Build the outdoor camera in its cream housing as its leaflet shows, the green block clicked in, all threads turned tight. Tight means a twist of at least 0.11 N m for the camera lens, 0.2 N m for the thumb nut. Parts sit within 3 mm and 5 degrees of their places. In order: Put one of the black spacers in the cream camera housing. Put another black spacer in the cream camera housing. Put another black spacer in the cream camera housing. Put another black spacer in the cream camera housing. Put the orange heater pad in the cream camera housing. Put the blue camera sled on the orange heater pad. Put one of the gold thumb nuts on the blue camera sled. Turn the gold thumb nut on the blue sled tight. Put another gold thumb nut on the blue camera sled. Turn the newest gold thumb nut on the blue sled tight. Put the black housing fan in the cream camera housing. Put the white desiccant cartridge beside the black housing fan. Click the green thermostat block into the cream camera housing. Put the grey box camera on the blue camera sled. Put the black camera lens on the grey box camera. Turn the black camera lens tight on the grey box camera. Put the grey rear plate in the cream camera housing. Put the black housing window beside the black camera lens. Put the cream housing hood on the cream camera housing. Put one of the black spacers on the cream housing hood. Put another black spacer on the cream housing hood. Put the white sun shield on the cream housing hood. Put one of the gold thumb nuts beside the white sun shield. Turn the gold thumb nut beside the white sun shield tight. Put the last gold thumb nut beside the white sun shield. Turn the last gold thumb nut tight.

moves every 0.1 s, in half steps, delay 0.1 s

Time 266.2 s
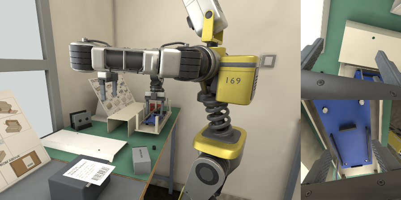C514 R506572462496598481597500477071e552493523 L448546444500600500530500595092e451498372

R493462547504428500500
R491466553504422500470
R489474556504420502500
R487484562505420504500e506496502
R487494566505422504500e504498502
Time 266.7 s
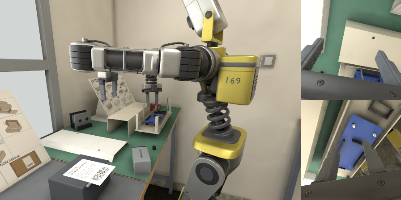C514 R503564475507599485590500543041e556491525 L448546444500600500530500595092e451498372

R484498567505422504500
R484502567503420503500
R484502567502420505500
R484500569504420506500
R484500569504420506500
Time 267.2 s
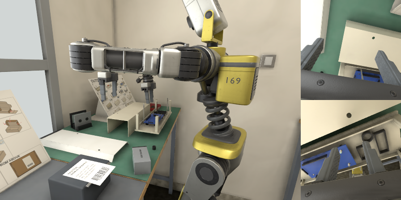C514 R499563493510599495540501592041e557492526 L448546444500600500530500595092e451498372

R484500567502420505500
R484500567500422504500
R483500566498422504500
R483500566498420504500
R483500566498420506500e509500504
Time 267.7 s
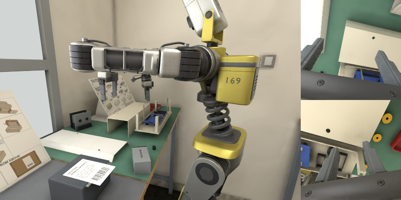C514 R495563511507600501469501595041e560494527 L448546444500600500530500595092e451498372

R483500565496420505500
R481498564496420505500
R482504562498422506500
R485514556498424506500
R488536543498438504500
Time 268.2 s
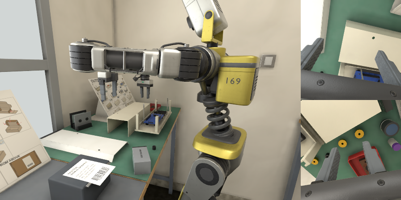C514 R491563527502600501418501557041e561496528 L448546444500600500530500595092e451498372

R494566524499464502500
R496574509500486500500
R498558504500496500500
R500532500
R500514500 L500500500
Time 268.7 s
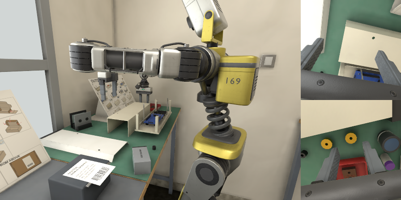C514 R489578533500600500405500530041e558505527 L448546444500600500530500595092e451498372

hold
R500500500
hold
R500506500
R500522500
R500538500
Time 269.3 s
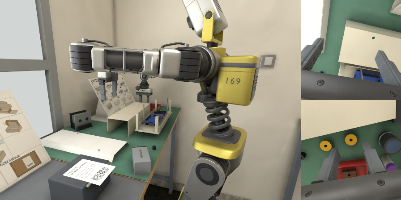C514 R489580533500600500405500530041e558506527 L448546444500600500530500595092e451498372

R500550500500498500500
R500550500
R499540502
R500526500
hold
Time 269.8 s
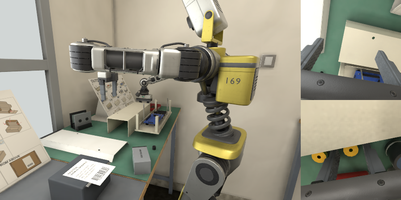C514 R489592533500600500404500529041e556512526 L448546444500600500530500595092e451498372

hold
hold
R500500500500500500475
hold
R500500500
hold
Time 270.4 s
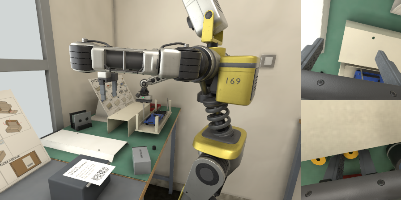C514 R489592533500600500404500529024e556513525 L448546444500600500530500595092e451498372

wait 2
R500484500
R500466500
R499440502500498500500
R501422498500496500500
R503406488500494500500
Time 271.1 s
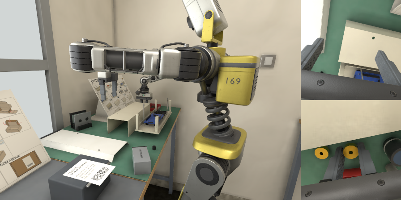C514 R489586533500600500404500528024e558509526 L448546444500600500530500595092e451498372

R508406477500488500500e518444510 Le500498500
R514428458500466500500
R518460438499440497500
R522484422499428497500
R524494413498426499500
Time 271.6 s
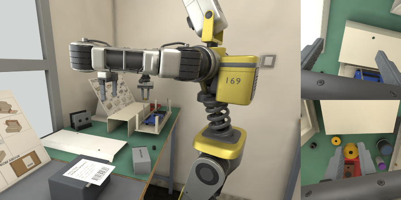C514 R492566524500600500400500503024e562498529 L448546444500600500530500595092e451498372

R527500407500426500500
R527502405500424500500
R527500405498424499500
R527500407498426499500
R528500408498428499500e482494492
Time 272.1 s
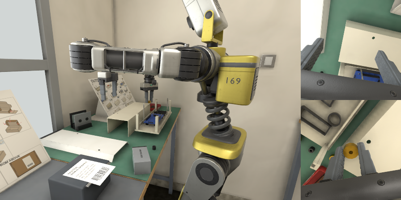C514 R499565500500600500421500438024e563497529 L448546444500600500530500595092e451498372

R528504410500430500500e473492486
R521518426500442500500
R515534450498458499500
R507536475498478499500
R503534493500492500500
